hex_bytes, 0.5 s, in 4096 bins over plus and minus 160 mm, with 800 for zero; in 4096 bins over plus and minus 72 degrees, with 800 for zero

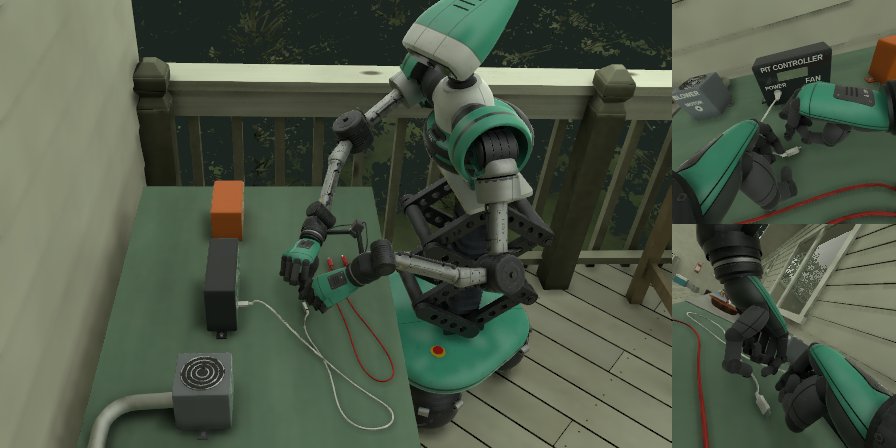R -28 1166 1235, -12 78 -62, -32 -62 -72, 0, tips 21 44 80, 17 47 124, 6 44 75, -10 40 66, -22 38 60. L 18 1171 1228, -15 92 35, 93 2 36, 10, tips 18 -29 107, 18 -65 107, 7 -44 74, -10 -40 66, -22 -39 60. Base. Camera 1933, 3 61 79, 100 -5 0

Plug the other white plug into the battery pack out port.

7FA805816800800800FFF8008008008008008008008008008008008008008008007FC80780280380880DE5A800800800800800800800800800800800800800800800800800800
